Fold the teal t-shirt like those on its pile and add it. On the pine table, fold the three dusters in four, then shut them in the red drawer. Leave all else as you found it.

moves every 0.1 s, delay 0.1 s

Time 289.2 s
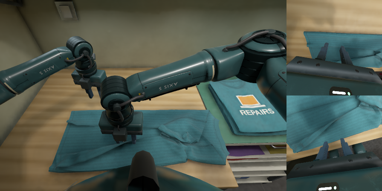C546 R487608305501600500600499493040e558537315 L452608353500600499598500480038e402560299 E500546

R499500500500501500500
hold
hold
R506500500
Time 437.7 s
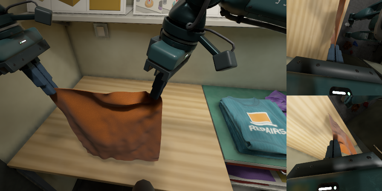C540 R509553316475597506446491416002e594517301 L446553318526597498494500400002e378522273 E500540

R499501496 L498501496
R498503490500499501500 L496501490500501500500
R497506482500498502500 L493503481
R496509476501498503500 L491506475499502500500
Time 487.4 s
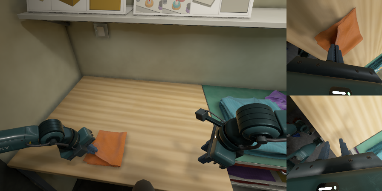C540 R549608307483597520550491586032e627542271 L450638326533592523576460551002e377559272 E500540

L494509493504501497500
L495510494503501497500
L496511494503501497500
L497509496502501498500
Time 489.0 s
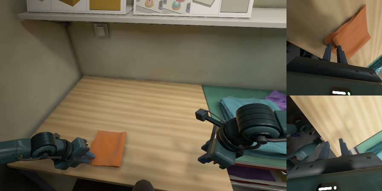C540 R549608307483597520550491586032e627542271 L446644321533591524578459548018e375559268 E500540

L489502492494502509500
L485501488494502510504
L486499490495505509500
L489495495496508507504
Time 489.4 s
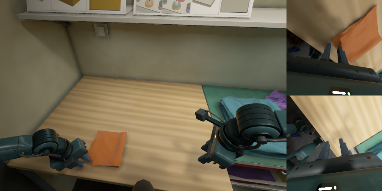C540 R549608307483597520550491586032e627542271 L441644317521597515584474548022e375558269 E500540

L492483500497512504500
L495472502499516501500
L498467503501517499500
L501468505503516498503
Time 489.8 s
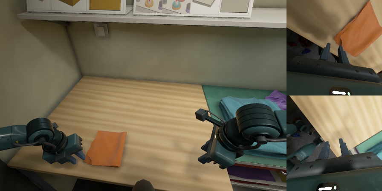C540 R549608307483597520550491586032e627542271 L438635317519598508593479531026e374554269 E500540

L504469507504516497500
L507470510505516496500
L508471512505516496500e499491501
L510471513505516495500e501492504
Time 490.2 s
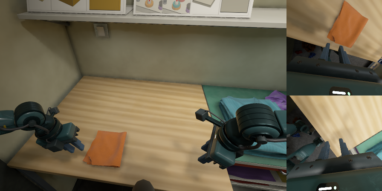C540 R549608307483597520550491586032e627542271 L440622321526596509596473505029e373550267 E500540

L513471515505516495500e503493508
L516471517505515495504
L518471519505515495500
L518472519505515496500
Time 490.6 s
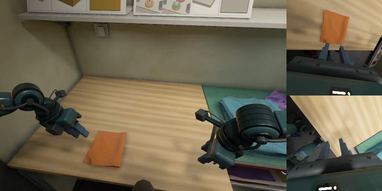C540 R549608307483597520550491586032e627543271 L446609328536593509592466480033e374547270 E500540

L515479515504511497500
L510487509502506498500
L504494504501503499500
hold
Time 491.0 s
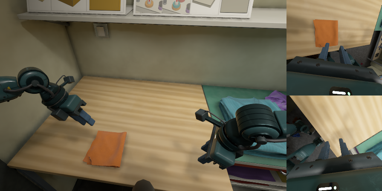C540 R549608307483597520550491586032e627543271 L452601334541591508586464465033e377546276 E500540

hold
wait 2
B500499500
B499496499
B498492498
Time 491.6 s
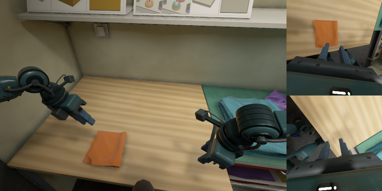C540 R549608307483597520550491586032e627543271 L452601334541591508586464465033e377546276 E500540

B498488497
L501500500 B497485497
B497481496
B496478495
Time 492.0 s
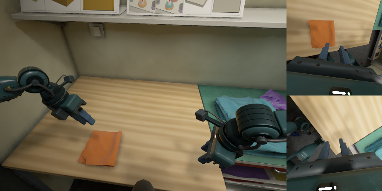C540 R549608307483597519550491586032e626543272 L452601334541591508586464465033e376546276 E500540

B495475494
B494472493
B494469493
B494467493
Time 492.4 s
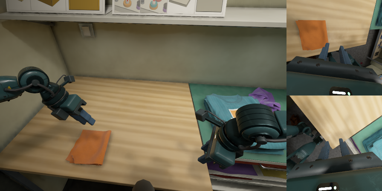C540 R549608307483597520550491586032e625543272 L452601334541591508586464465033e375546276 E500540

B494466492
B493465492
B493463492
B493463491
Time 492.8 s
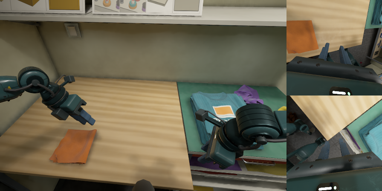C540 R549608307483597520550491586032e625543272 L452601334541591508586464465033e375546276 E500540

B493463491
B493463492
B493464492
B493465492
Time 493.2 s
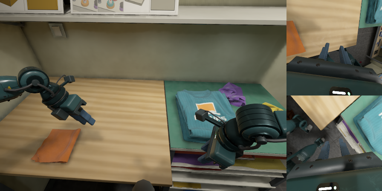C540 R549608307483597520550491586032e625543272 L452601334541591508586464465033e375546276 E500540

B493467492
B494468493
B495471493
B495474494
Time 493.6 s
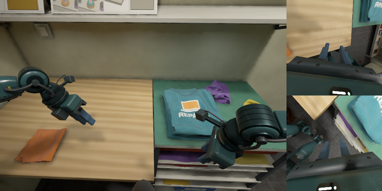C540 R549608307483597520550491586032e625543272 L452601334541591508586464465033e375546276 E500540

B495477494
B496479495
B497483496
B498487497
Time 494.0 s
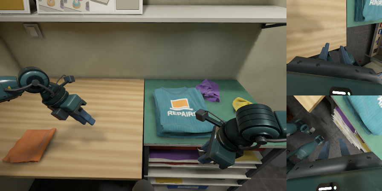C540 R549608307483597520550491586032e626543272 L452601334541591508586464465033e376546276 E500540

B498491498
B499495499
B500498500
B501497500
